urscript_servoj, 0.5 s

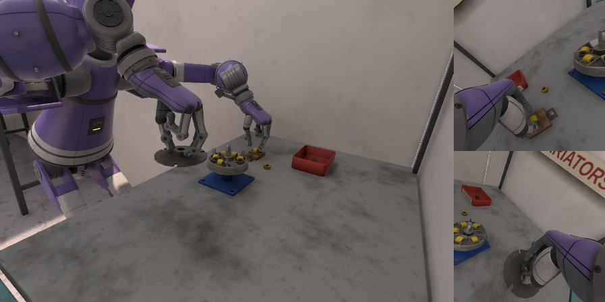R joints 135 50 -84 108 -102 73 -139, 562 -135 159, 0 0 -100, 94 34 0, 20, tips 15 29 125, 25 64 126, 6 64 125, -10 44 55. L joints 113 70 -79 123 57 -72 58, 518 251 46, 0 0 -100, -100 -2 0, 12, tips 15 -28 125, 15 -66 126, 6 -43 74, -10 -40 66. Torso joints 328. Base. Camera 863 -443 327, -51 78 -37, 83 56 4
servoj([2.3540, 0.8682, -1.4727, 1.8783, -1.7744, 1.2719, -2.4246]) # right
rq_move(202) # right
set_thumb([0.015, 0.029, 0.125]) # right
set_index([0.025, 0.064, 0.126]) # right
set_middle([0.006, 0.064, 0.125]) # right
set_ring([-0.010, 0.044, 0.055]) # right
servoj([1.9728, 1.2174, -1.3746, 2.1488, 0.9988, -1.2631, 1.0159]) # left
rq_move(224) # left
set_thumb([0.015, -0.028, 0.125]) # left
set_index([0.015, -0.066, 0.126]) # left
set_middle([0.006, -0.043, 0.074]) # left
set_ring([-0.010, -0.040, 0.066]) # left
set_torso([0.328])
set_base([0.000, 0.000, 0.0000])

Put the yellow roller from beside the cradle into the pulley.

servoj([2.3561, 0.8678, -1.4714, 1.8777, -1.7725, 1.2740, -2.4251]) # right
rq_move(242) # right
set_thumb([0.018, 0.050, 0.118]) # right
set_index([0.022, 0.053, 0.122]) # right
set_middle([0.006, 0.054, 0.121]) # right
servoj([1.9624, 1.2194, -1.4141, 2.1484, 0.9603, -1.2275, 1.0369]) # left
rq_move(255) # left
set_thumb([0.015, -0.037, 0.125]) # left
set_index([0.016, -0.057, 0.126]) # left
set_ring([-0.010, -0.040, 0.065]) # left
